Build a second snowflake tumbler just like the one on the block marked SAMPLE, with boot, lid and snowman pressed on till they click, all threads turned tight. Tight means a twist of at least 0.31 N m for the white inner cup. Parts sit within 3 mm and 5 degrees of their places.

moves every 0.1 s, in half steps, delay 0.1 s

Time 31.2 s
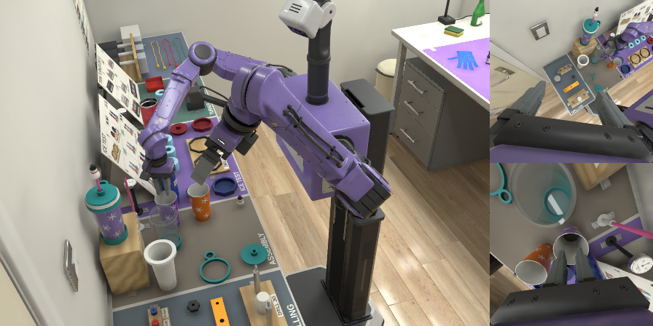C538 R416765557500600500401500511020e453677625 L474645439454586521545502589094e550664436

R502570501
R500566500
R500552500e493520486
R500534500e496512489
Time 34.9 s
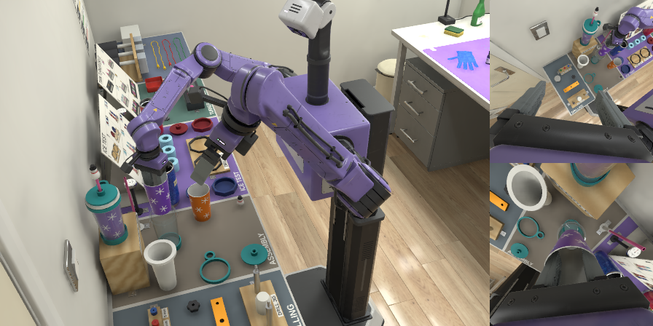C538 R418738531500600500410500544041e458668604 L474645439454586522545502589094e550664436

hold
hold
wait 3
R502520501
R499544502
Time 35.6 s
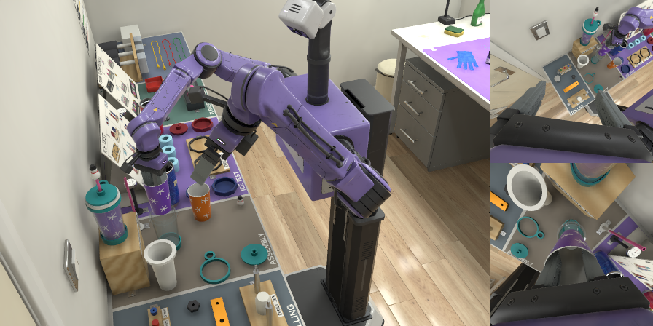C538 R418738531500600500410500544041e458668604 L474645439454586521545502589094e550664436

R499580502e487528494
R497600500
R500620500
R502624501
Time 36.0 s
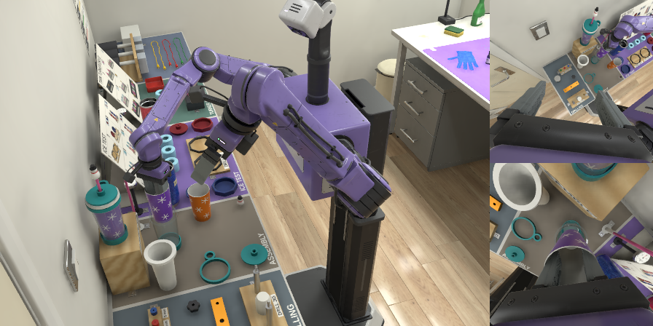C538 R418749531500600500410500544041e456673603 L474645439454586521545502589094e550664436

R502614501
R502596501
R500576500
R500558500
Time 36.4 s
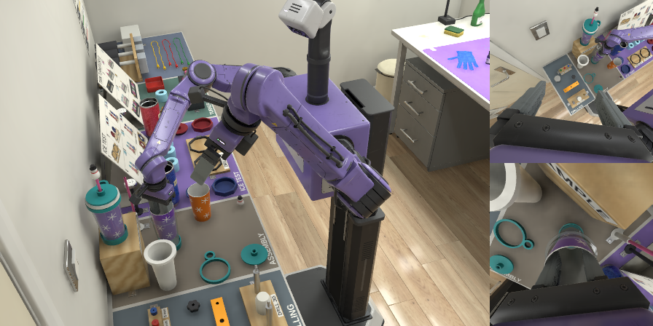C538 R418770532500600501410500544041e452683601 L473645439454586521545502589094e550664436

R500542500
R500528500
hold
R500512503
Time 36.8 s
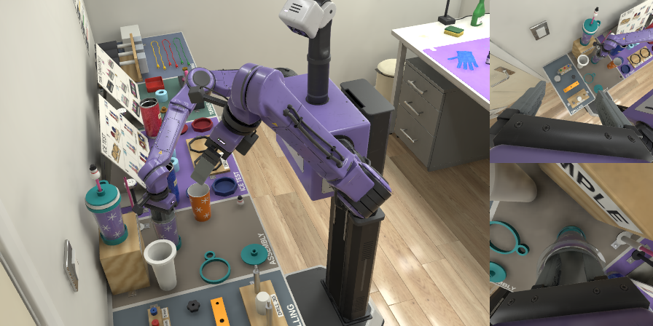C538 R418778531500600500410500544041e452688600 L474645439454586521545502589094e550664436

hold
hold
hold
hold
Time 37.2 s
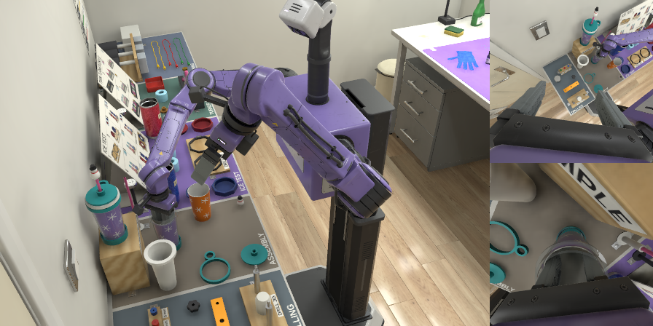C538 R418779531500600500410500544041e451688600 L474645439454586521545502589094e550664436

hold
hold
R502504501500500500490 L495520512500502500461
R502504501500500500490 L492546525500504500500
R500504503500500500490 L488578542498508499500
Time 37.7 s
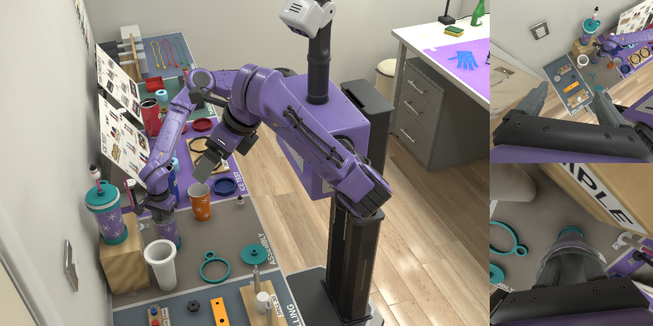C538 R418779531499600500410500544041e451688600 L473646440454586522545502589070e550664436

L485598552500510497500
L483612561500512497500
R500500500 L482616565500514497500
R500478500500502500489 L483618567500514497500
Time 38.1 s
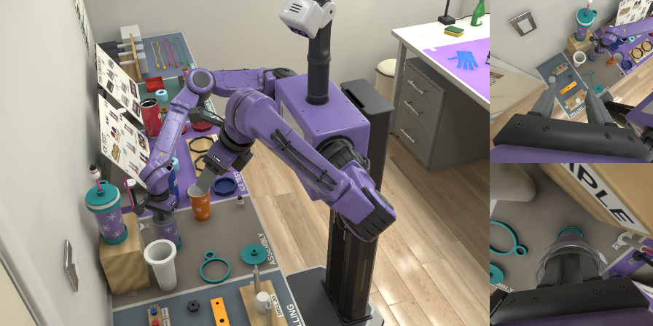C538 R418779532500600500410500544031e451688600 L471664449456587524550502586055e552675430

R500448500499504502500 L484618565500514497500
R500414500499506502500 L487618565500512497500
R500390500497508503500 L486616564498512499500
R499376507496512505500 L484616565498512499500
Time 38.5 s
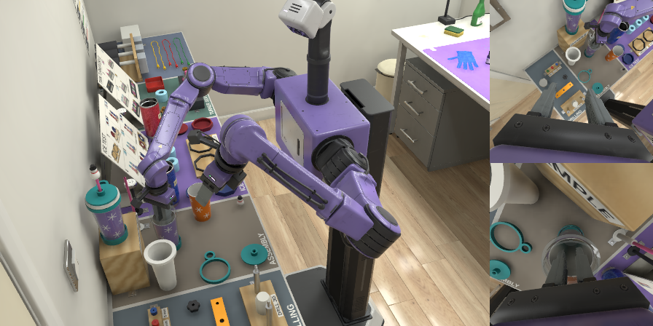C538 R418770531499600499411499546020e452684601 L468684461459588526557502582055e555685427

R499376523494518508500e521422546 L483618564500514497500
R500394552491528511500 L483618567500514497500
R502420585488538514500 L483618567501514498500
R503448612486544517500 L483618567500512500500
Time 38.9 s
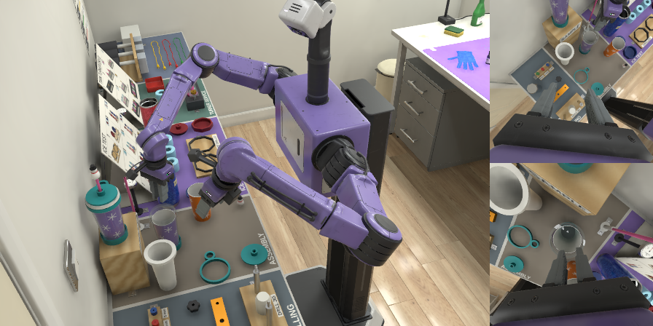C538 R418749537493600496418497557020e455671609 L465705472463588528563502577055e556690426

R504468626485548518500 L483618567498512499500
R503478630483548520500 L484618565498512499500
R503482630483550520500 L483618564500512497500
R503482630483550520500 L483618561500512497500
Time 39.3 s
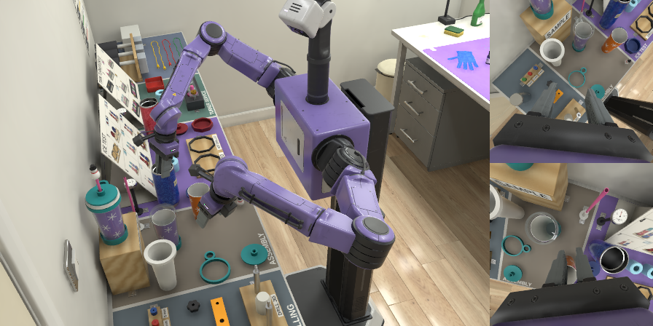C538 R418743558479597489438495578020e462663633 L462726484466589531569502572055e553692426

R504482629485548518500 L481618563498514499500e446512502
R505484619486544517500 L483620564498514499500e439520504
R503486602488538514500 L484620565498514499500
R501492574491528511500 L483618564498512499500
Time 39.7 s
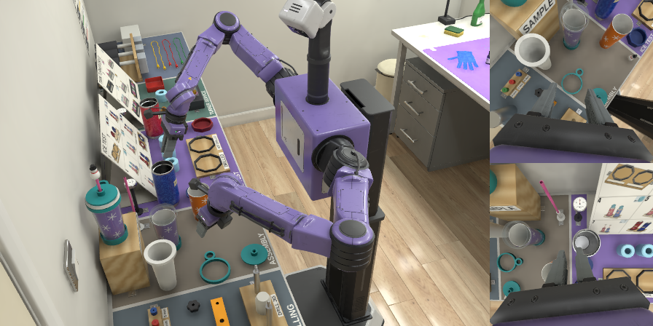C538 R419739580464593487462498593020e473664656 L459747495470590533575500567055e544694426

R501496548496520507500 L483618561498512499500
R501500524 L483620561498512499500
L481620560498512499500
L484614557500512500500
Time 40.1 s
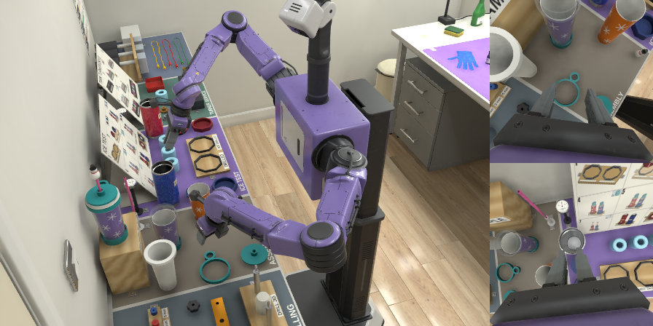C538 R419739588459591489473500596020e480667666 L456767506474590534579500561055e530698429

L486606548500510500500
L491586532499508502500
L494564516
L498540506
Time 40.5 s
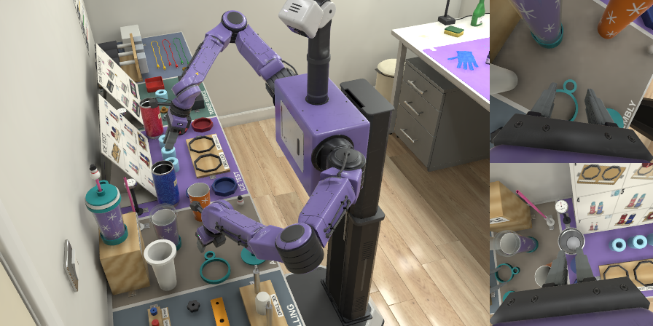C538 R419739588459591489473499596020e480667666 L454785515477591536583499556055e518704435

L498524499
L500512500
L498506499
hold
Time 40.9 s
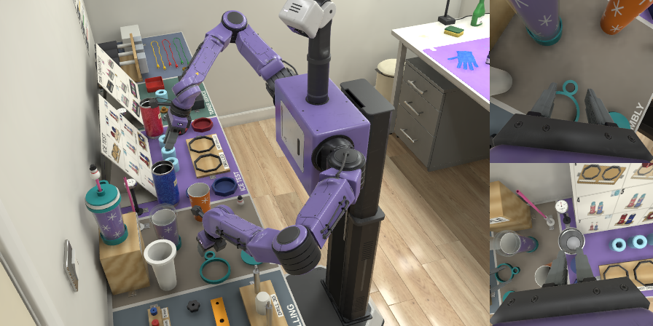C538 R419739588459591489473499596020e480667666 L454789515476591535583500556055e516707436

hold
hold
L491514511
L483528520
L485542521
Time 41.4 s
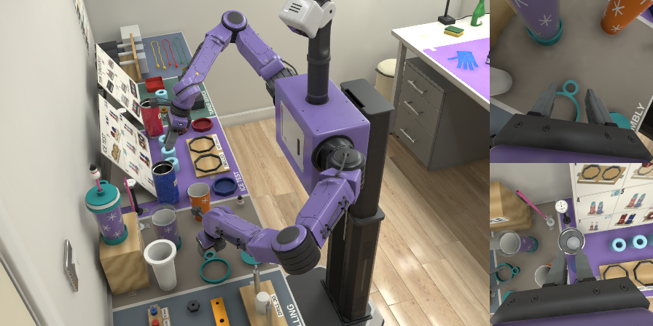C538 R419739588459591489473499596020e480667666 L453790515476591535583500556055e516707436

R499500502 L491546511
L497540503
L500530500500500500500
L500516500
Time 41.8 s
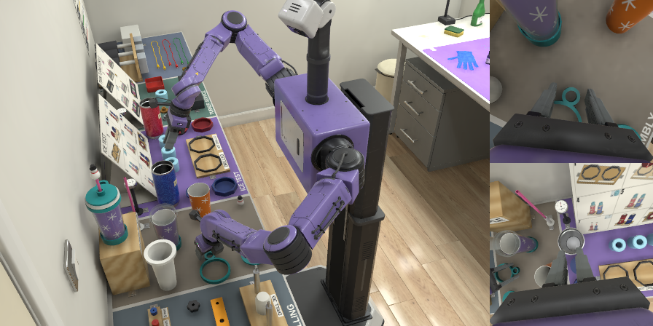C538 R419739588459591489473499596020e480667666 L451798518476591535583500556055e511711440

L502510501
hold
hold
L501500498
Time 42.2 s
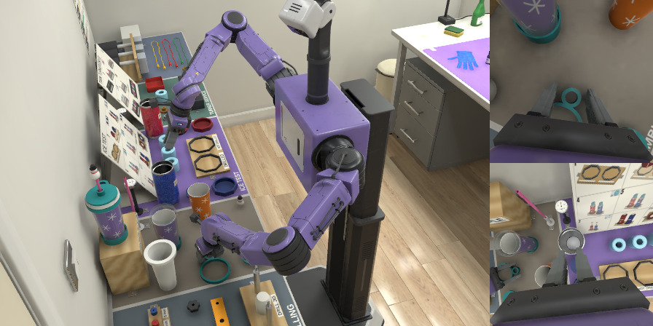C538 R419739588459591489473499596020e480667666 L451800518477591535583500556055e511712440

L501500498500500500460
L501500498500500500460
L500500500500500500460
L500500500500500500490
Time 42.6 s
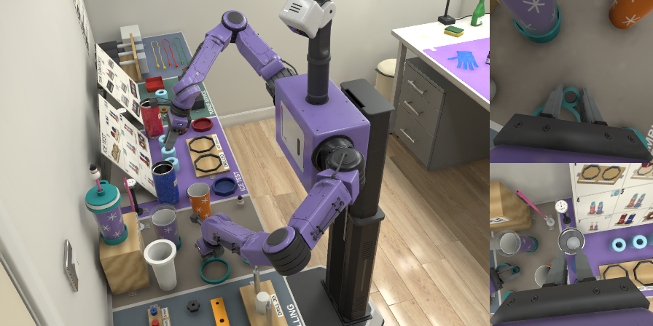C538 R419739588459591489473499596020e480667666 L451800518477591535583500556034e511712440

L500500500500500500490
L500500500500500500490
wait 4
L500474500e508496494
Re503494497 L497446500503498500500e513482488
L492408504504496501500e517464483
L486386507506494502500e514456486
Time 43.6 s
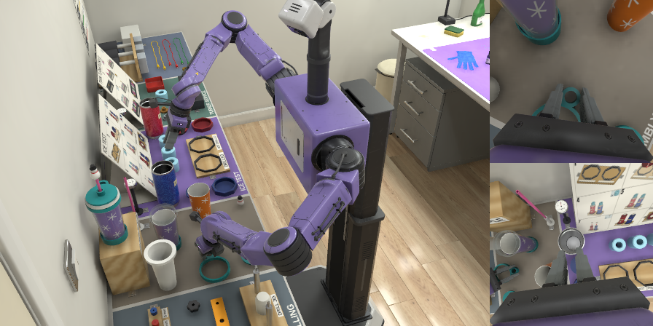C538 R419739588459591489473499596020e480667666 L451796518476591535583500556034e512711439

L475370511507494504500
L466368513507492504500
L451372519510492503500
L438380524510490503500
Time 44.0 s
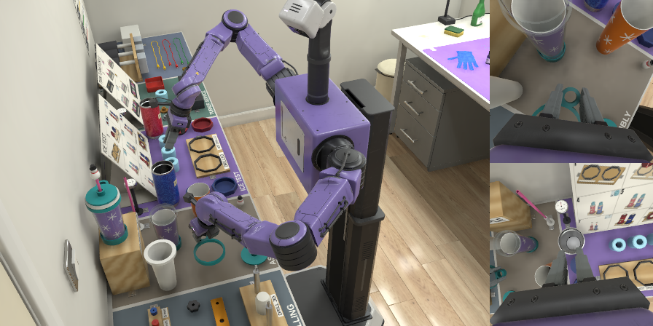C538 R419738588459591489473499596020e480666665 L448775519473589538581499559034e514703437

L422388528512488505500
L411400532512488505500
L401424534513488506500
L399452536510490506500
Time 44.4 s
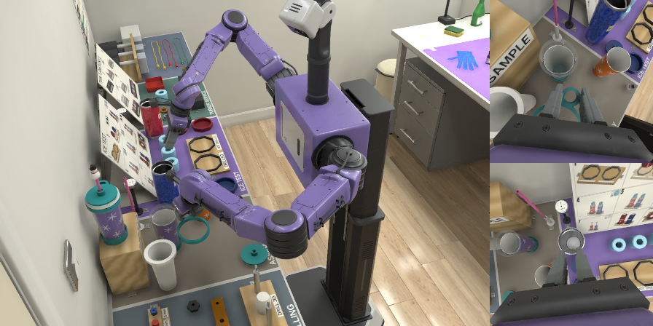C538 R419739588459591489473499596020e480666665 L435755524469585542576496565034e510696440

L416484529509492505500
L441504521505494504500
L471514510503496503500
L489516504
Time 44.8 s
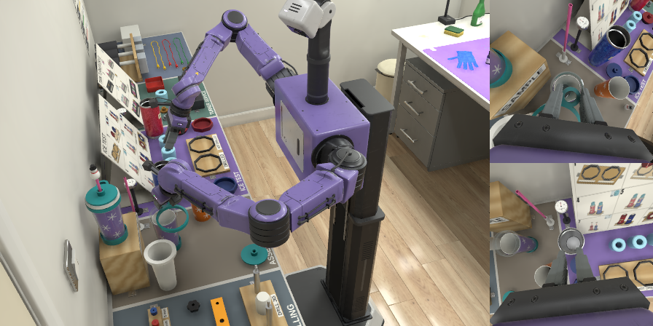C538 R419739588459591489473499596020e480666665 L420749529465582545573494568034e501697448

L498512499
L500508500
L500504500
hold
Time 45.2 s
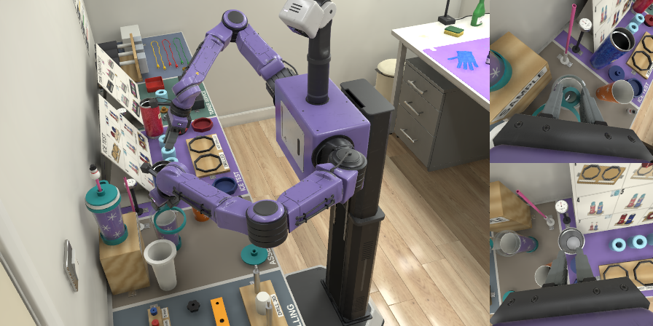C538 R419739588459591489473499596020e480666665 L418752530464582545573495569034e500698449

hold
hold
L492502519
L481504539502500501500
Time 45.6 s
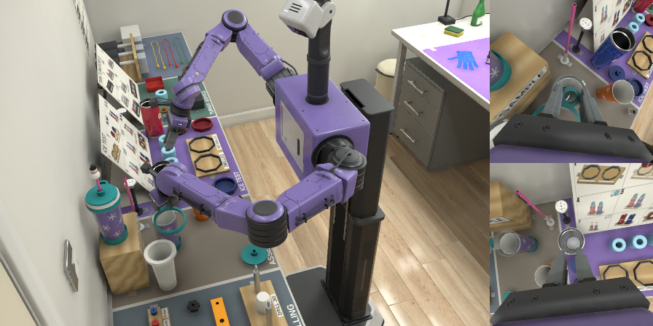C538 R419739588459591489473499596020e480666665 L418752530464582545573495569034e500698449

L468506560
L463506566500498503500
L464510564
L472514555
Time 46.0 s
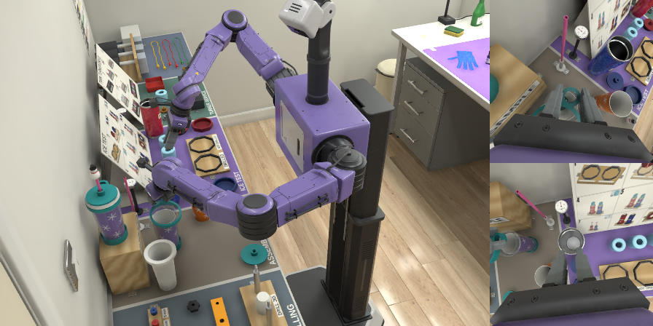C538 R419739588459591489473499596020e480666665 L413753540463581545572494569034e495699456

L480520536
L489524519
L495524509500500500500
L498522506496500499500
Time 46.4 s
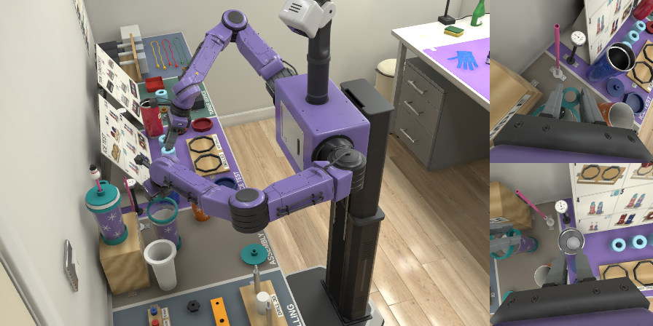C538 R419739588459591489473499596020e480666665 L409757546463581545572495569034e490700463

L498520506487500494500
L499524504482500490500
L497526503479500488500
L500526500481500489500
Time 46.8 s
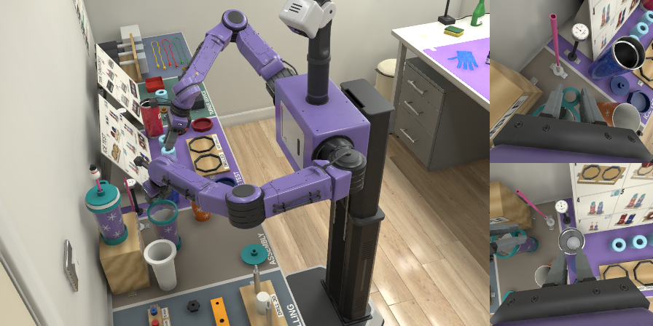C538 R419739588459591489473499596020e480666665 L409761547466586539572497569034e488700467

L500520500485500493500
L501512498491500495500
hold
hold
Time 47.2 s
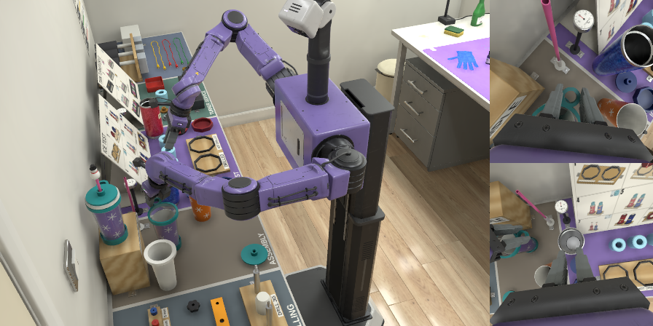C538 R419739588459591489473499596020e480666665 L409764547470590531572500569034e486699473

hold
L498502499500500500522
hold
hold
hold
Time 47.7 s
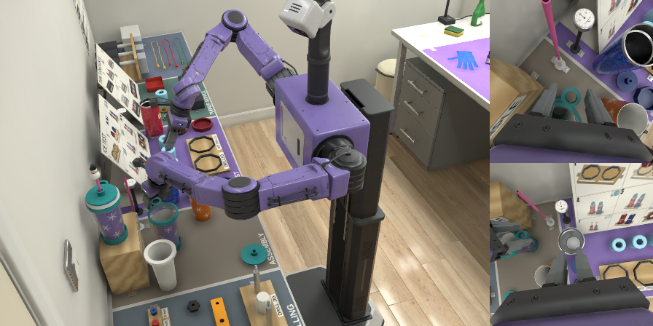C538 R419739588459591489473499596020e480666665 L409764547471590531572500569056e485699473

L502486501498496499500
L500462500500492497500
L508434494500480494500
L518412481501464490500
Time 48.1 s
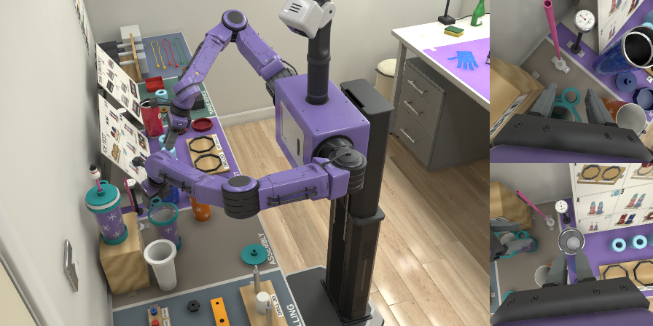C538 R419739588459591489473499596020e480666665 L409762547471591530571499571056e485698474

L537418463500448484500
L555444447501438483500
L569478433501434480478
L573498425501432480500
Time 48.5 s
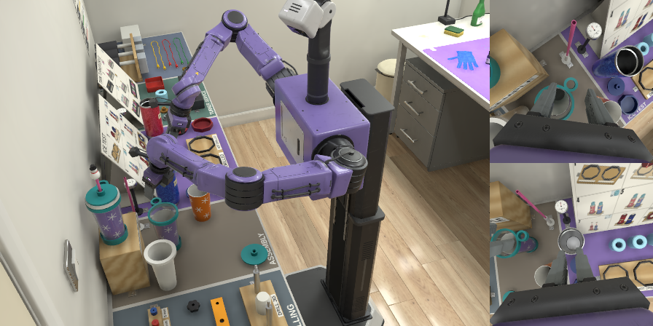C538 R419739588459591489473499596020e480666665 L414749542470593523549494587056e489688469

L567506420501432477500
L557510420501432477500
L543510418501432477500
L527510415500432479500
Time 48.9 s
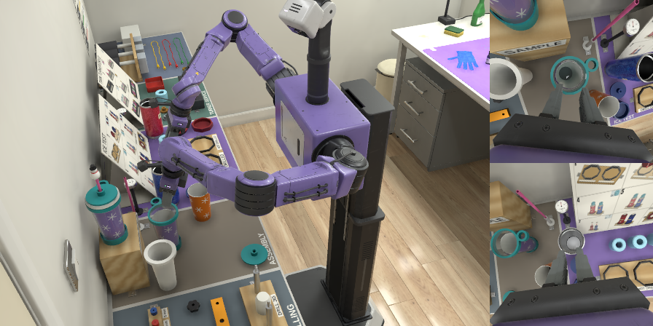C538 R419739588459591489473499596020e480666665 L426749528474596513509490599034e495683459

L509510411500432479500
L493508408500432479500
L480508405501432480500
L470508405501432480500
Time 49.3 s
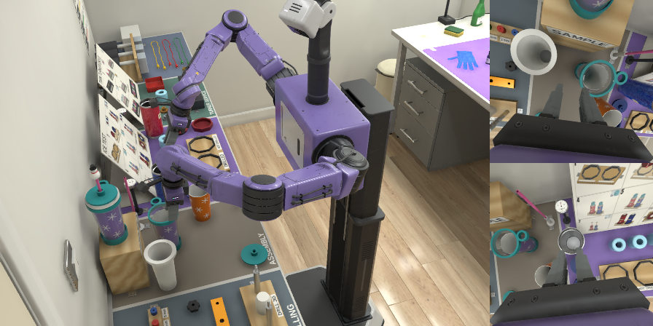C538 R419739588459591489473499596020e480666665 L429750513483598504467490594034e499683455

L466510406501434480500
L467512412500438482500
L474520431500448484500
L484530457499464489500
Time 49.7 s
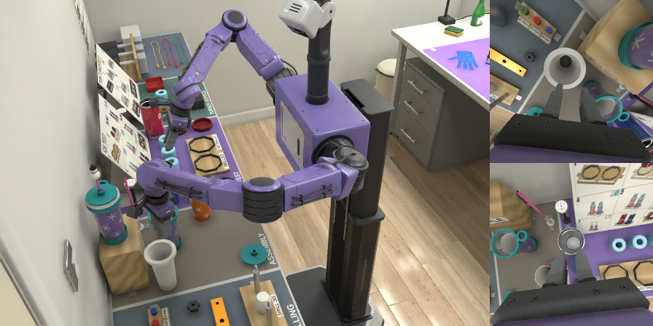C538 R419739588459591489473499596020e480666665 L423752497495600501432496573034e498684455

L492534478500478494500
L496526492500490497500
L500516497
L500508500500498500500
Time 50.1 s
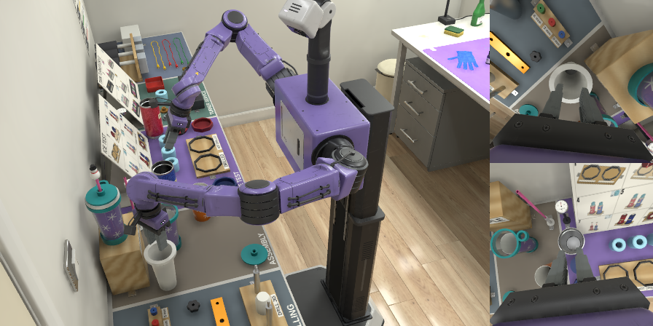C538 R419739588459591489473499596020e480666665 L421757491500600500420500560034e496688456

L502504501
hold
hold
L500500500
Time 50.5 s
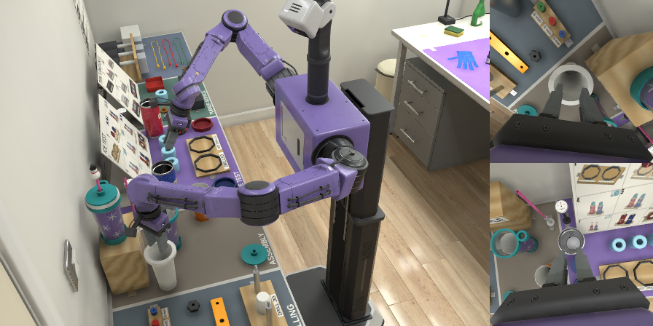C538 R419739588459591489473499596020e480666665 L421758491500600500419500559034e496688456

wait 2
L501520498
L501542498
L503558497
L501556498
